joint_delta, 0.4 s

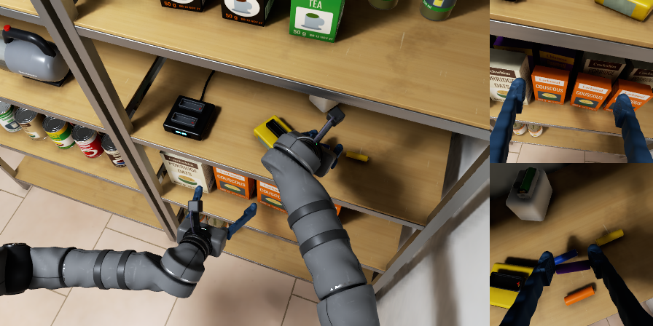R joints 69 22 -76 75 55 -75 -97, 774 -106 904, 68 2 -73, -3 -100 -6, 47. L joints 24 10 -61 94 -3 -97 -74, 585 40 777, 84 20 -50, 23 -97 0, 124. Camera 280 -268 1722, 39 30 -87, 55 -83 -4

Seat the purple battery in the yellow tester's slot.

R529304489347452328712490 L500501500501501501500500
